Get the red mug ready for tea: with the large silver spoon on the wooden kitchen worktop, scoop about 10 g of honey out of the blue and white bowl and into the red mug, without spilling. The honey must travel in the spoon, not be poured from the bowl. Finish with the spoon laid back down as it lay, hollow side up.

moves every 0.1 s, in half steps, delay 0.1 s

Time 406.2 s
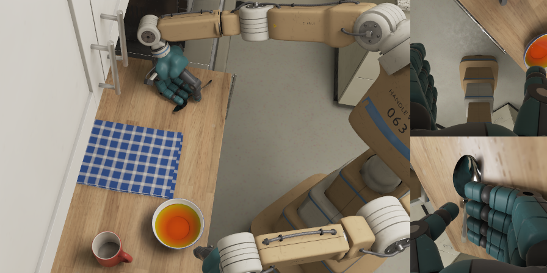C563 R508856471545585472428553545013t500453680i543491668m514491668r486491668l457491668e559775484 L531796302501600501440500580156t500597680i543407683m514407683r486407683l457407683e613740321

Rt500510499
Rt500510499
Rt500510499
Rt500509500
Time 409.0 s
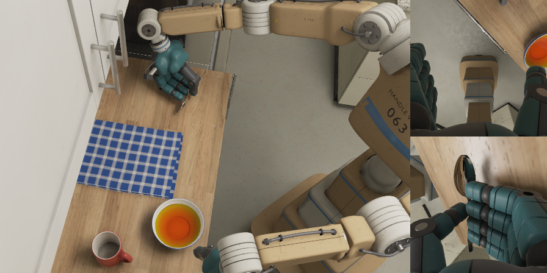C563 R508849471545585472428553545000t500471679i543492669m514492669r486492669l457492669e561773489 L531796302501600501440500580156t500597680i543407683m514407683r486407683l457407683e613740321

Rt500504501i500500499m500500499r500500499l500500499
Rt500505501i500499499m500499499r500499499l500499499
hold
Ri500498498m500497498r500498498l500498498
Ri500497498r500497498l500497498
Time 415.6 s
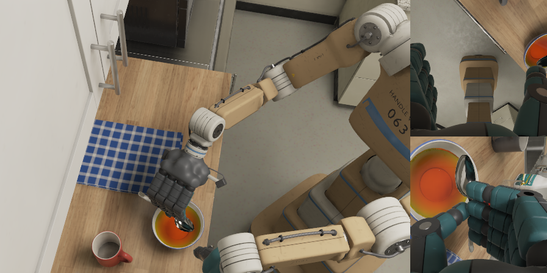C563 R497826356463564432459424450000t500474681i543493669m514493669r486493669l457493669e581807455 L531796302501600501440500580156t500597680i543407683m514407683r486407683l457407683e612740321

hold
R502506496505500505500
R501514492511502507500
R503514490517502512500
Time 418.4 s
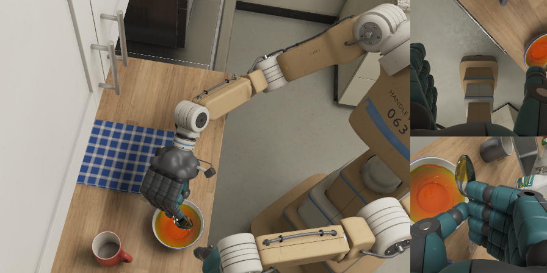C563 R495823356477560423441429462000t500474681i543493669m514493669r486493669l457493669e573801459 L531796302501600501440500580156t500597680i543407683m514407683r486407683l457407683e612740321

hold
hold
hold
R504496499502500502500
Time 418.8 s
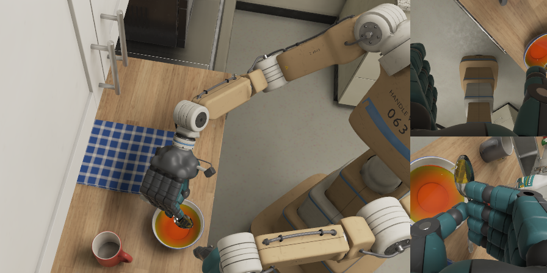C563 R495823356477560423441429462000t500473681i543492668m514492668r486492668l457492668e573801459 L531796302501600501440500580156t500597680i543407683m514407683r486407683l457407683e612740321

R504496499503500504500
R504496499505500507500
R504498501507500511500
R504500501510500515500
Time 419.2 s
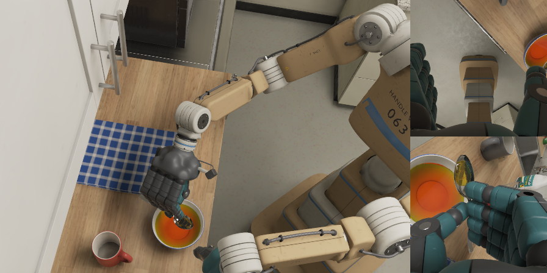C563 R495823356474561425444427460000t500473681i543492668m514492668r486492668l457492668e574802458 L531796302501600501440500580156t500597680i543407683m514407683r486407683l457407683e612740321

R506500499514500518500
R506500497514500518500
R506500497512500518500
R506500497508500513500
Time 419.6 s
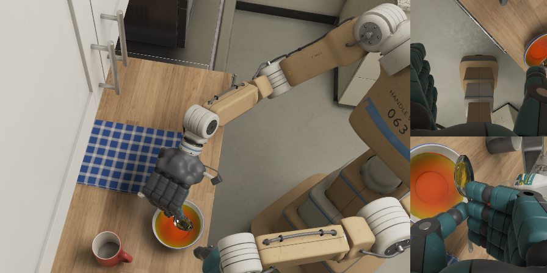C563 R495824356466564431454425453000t500473681i543492668m514492668r486492668l457492668e577804456 L532796302501600501440500580156t500597680i543407683m514407683r486407683l457407683e612740321

R506498499505500509500
R504498501503500504500
hold
hold
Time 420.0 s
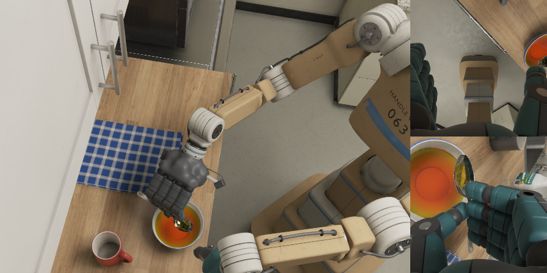C563 R496824355463565434458424450000t500473681i543492668m514492668r486492668l457492668e579806454 L531796302501600501440500580156t500597680i543407683m514407683r486407683l457407683e612740321

hold
hold
hold
hold
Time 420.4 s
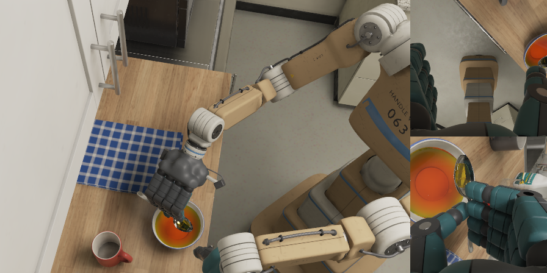C563 R496824355463565434458424450000t500473681i543492668m514492668r486492668l457492668e579806454 L531796302501600501440500580156t500597680i543407683m514407683r486407683l457407683e612740321

hold
hold
hold
R494494499500502500500
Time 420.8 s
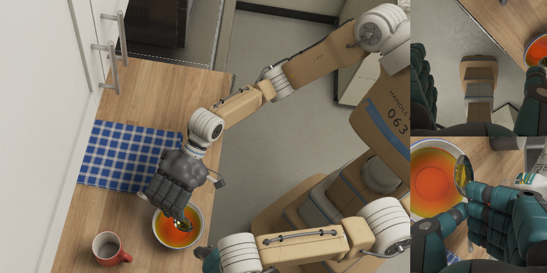C563 R496824355463565433458424450000t500473681i543492668m514492668r486492668l457492668e579806454 L531796302501600501440500580156t500597680i543407683m514407683r486407683l457407683e612740321

R480494497498506502500
R459492493498510502500
R441492490500516500500
R427488489500518500500
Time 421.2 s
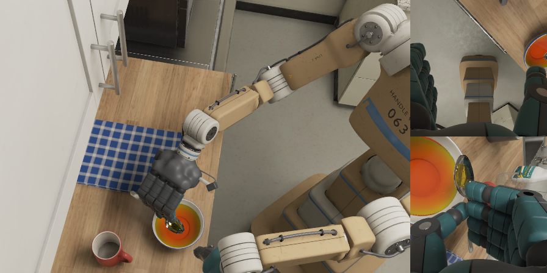C563 R486824354458564436455424454000t500473681i543492668m514492668r486492668l457492668e575803450 L532796302501600501440500580156t500597680i543407683m514407683r486407683l457407683e612740321

R423490488500520500500
R421488488500522502500
R421490488500522502500
R419492488500522502500
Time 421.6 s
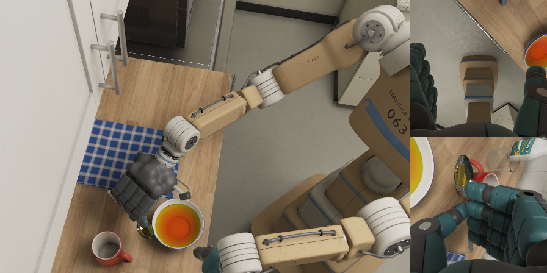C563 R468823351449564443448424461000t500473681i543492668m514492668r486492668l457492668e566796441 L531796302501600501440500580156t500597680i543407683m514407683r486407683l457407683e612741321

R421492488500524502500
R427492489500522502500
R437492490500518502500
R456494494499514504500
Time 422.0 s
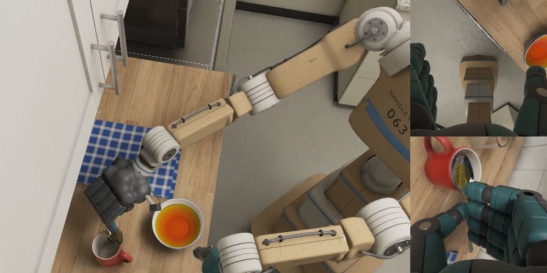C563 R452823349442564450443424469000t500473681i543492668m514492668r486492668l457492668e560789432 L531796302501600501440500580156t500597680i543407683m514407683r486407683l457407683e613741321

R476494497499510504500
R494494499
hold
hold
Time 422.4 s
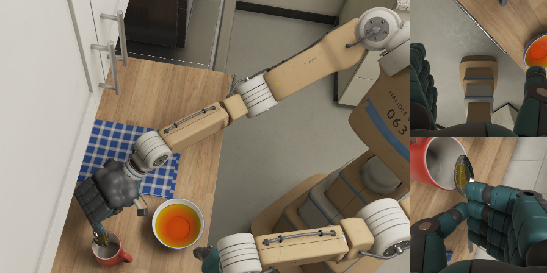C563 R446823348438563453443423472000t500473681i543492668m514492668r486492668l457492668e557783427 L531796302501600501440500580156t500597680i543407683m514407683r486407683l457407683e613741321

hold
R506496499503500506500
R508494497508500513500
R511492495514500520500
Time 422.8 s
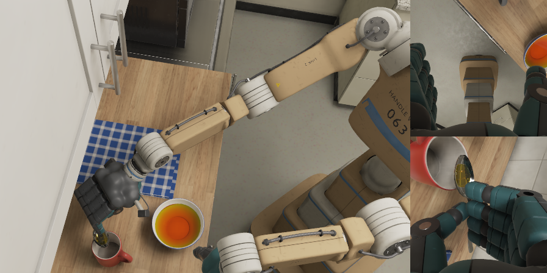C563 R446823348435561455447421470000t500473681i543492668m514492668r486492668l457492668e559785426 L531796302501600501440500580156t500597680i543407683m514407683r486407683l457407683e613741321

R513488496519500527500
R515488494520500531500
R515488492522500531500
R515486490522500531500
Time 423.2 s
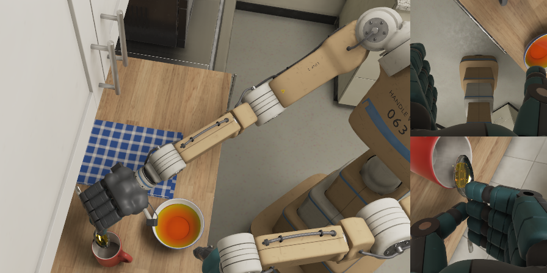C563 R448821347424554462462417459000t500473681i543492668m514492668r486492668l457492668e563790425 L531796302501600501440500580156t500597680i543407683m514407683r486407683l457407683e613741321

R517488490522500531500
R519488490522500531500
R520490488522502531500
R520492488522502531500
